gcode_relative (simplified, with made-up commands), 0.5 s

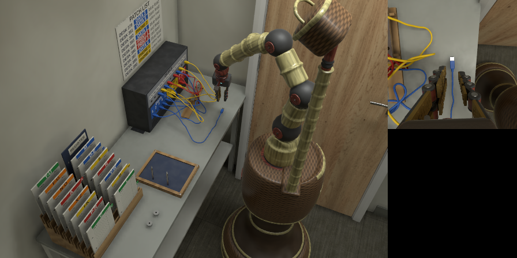R 372 -335 926, -2 -21 -98, -99 11 0, 24. Camera 165 1292 2308, 16 -69 -71, -98 -22 0

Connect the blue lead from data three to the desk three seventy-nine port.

G91 G1 X0.5 Y-3.1 Z-77.5 A0.3 B-0.2 C0.4 S23.6
